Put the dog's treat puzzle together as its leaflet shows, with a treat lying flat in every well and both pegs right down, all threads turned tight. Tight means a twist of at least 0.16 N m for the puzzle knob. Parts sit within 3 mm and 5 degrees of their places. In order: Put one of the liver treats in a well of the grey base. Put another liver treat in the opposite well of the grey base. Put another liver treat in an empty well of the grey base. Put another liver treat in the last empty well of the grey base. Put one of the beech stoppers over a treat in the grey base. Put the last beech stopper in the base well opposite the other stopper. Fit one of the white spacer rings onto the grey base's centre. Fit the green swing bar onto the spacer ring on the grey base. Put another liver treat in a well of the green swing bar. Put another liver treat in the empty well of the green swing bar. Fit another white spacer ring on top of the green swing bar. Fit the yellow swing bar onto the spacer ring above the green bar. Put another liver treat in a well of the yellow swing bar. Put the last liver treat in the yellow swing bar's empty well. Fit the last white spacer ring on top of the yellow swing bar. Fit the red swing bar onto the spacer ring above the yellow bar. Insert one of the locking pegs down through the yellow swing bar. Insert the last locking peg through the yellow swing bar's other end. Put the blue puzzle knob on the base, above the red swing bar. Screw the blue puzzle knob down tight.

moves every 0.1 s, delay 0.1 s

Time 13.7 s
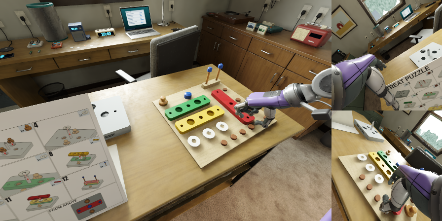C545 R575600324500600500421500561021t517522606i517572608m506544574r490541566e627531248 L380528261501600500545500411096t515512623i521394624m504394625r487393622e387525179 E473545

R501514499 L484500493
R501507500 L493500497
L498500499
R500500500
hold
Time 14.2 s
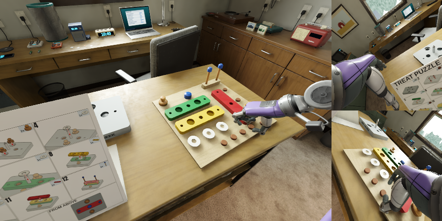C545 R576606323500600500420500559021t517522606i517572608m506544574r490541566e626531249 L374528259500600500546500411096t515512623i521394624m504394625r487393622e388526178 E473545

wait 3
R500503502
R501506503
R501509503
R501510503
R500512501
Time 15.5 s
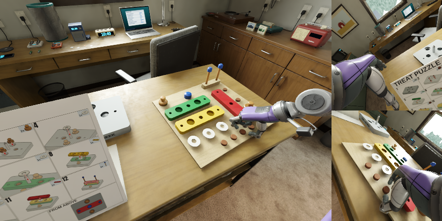C545 R576613324500600500420500559021t517522606i517572608m506544574r490541566e626532253 L374528259500600500546500411096t515512623i521394624m504394625r487393622e388525178 E473545

hold
Rt501505500i501495500
hold
Ri500495500
Rt500502500i500495500
Ri501495500
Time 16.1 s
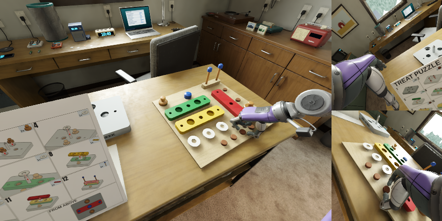C545 R576613324500600500420500559013t518527606i517566608m506544574r490541566e626532253 L374528259500600500546500411096t515512623i521394624m504394625r487393622e388526178 E473545

Rt500502500i501495500
Rt500503500i500495500
Rt500504500i500495500
Rt500500499i500499499
Rt500502498i501497497m500500498r500500498
Rt500503498m500500497r500500497
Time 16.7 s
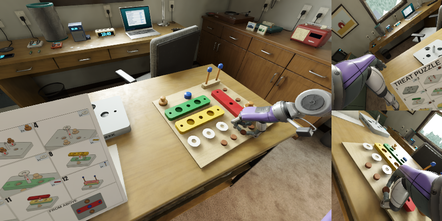C545 R576613324500600500420500559009t517528606i518561608m506544574r490541566e626532253 L374528259500600500546500411096t515512623i521394624m504394625r487393622e388526178 E473545

Rt500504499i500496499m500500497
Rm500500497r500500497
Rt500502499m500500497r500500497
Ri501495498m500500497
R500500500m500500497r500500497
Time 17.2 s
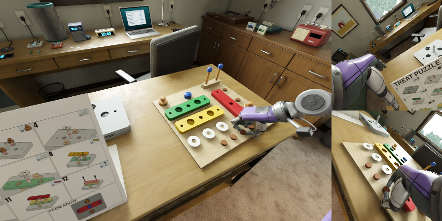C545 R576613325500600500420500559007t517530606i518562608m506544569r490541561e626532253 L374528259500600500546500411096t515512623i521394624m504394625r487393622e388526178 E473545

R500498500
R499494500m500500497r500501498
R498490500500499500500
R491487500500497500500
R479486500500495500500e499502506
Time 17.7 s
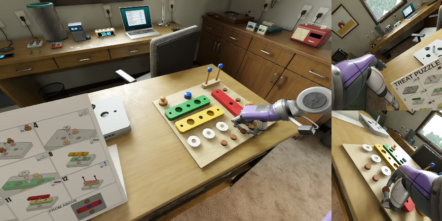C545 R576610324500600500419500559008t518530607i518562608m506544565r490542558e626532252 L374528259500600500546500411096t515512623i521394624m504394625r487393622e388526178 E473545

R467486499500493500500e497502515
R456487499500491500500e496501523
R450489498500490500500e493502531
R446491498500489500500e491505535
R446492498500490500500
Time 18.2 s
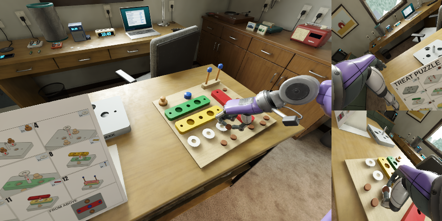C545 R551603324500600500410500543007t518530607i518562608m506544565r490542558e623533265 L374529259500600500546500411096t515512623i521394624m504394625r487393622e388526178 E473545

R445493498500490500500
R445493499500489501500
R446495498500489501500
R445495498500489500500
R445495498500489500500
